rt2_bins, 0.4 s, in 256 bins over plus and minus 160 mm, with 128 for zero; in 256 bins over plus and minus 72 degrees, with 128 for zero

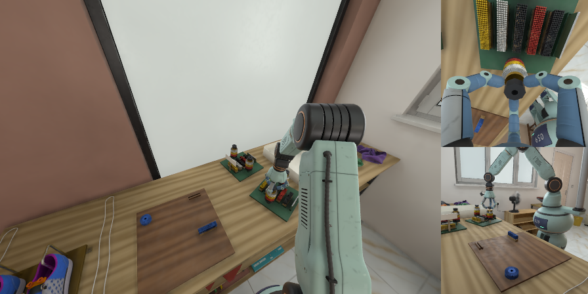R 389 -307 136, -1 1 -100, -100 5 1, 36, tips 0 -27 132, 23 12 132, -23 12 132. Base. Camera 49 172 780, 73 -36 -58, -44 -90 0

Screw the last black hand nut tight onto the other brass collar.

0 128 128 128 128 128 213 186 128 128 129 129 129 128 128 129 128 128 128 128
